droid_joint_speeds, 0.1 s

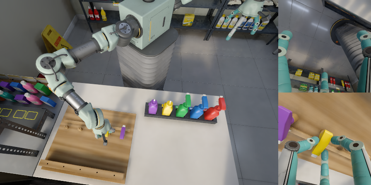R joints 63 103 -89 106 -113 77 -53, 250 -597 77, -1 0 -100, -82 -58 1, 31, tips 0 -23 147, 21 12 147, -21 12 147. L joints 127 38 -99 97 -104 125 -74, 451 199 416, 0 0 -100, 0 -100 0, 142, tips 0 82 147, 71 -41 147, -71 -41 147. Torso joints 455. Base. Camera 526 -591 879, -34 34 -88, 72 69 -1

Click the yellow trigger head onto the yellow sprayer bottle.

[0.00, 0.00, 0.00, -0.01, 0.00, 0.00, 0.00, 0.90, 0.000, 0.010, -0.012, -0.007, -0.001, -0.017, 0.000, 0.000, 0.000, 0.00, -0.01, 0.00, -0.01, 0.00, 0.00, 0.00, 0.00, 0.000, 0.000, 0.000, 0.000, 0.000, 0.000, 0.000, 0.000, 0.000, 0.000, 0.000, 0.000, 0.00]
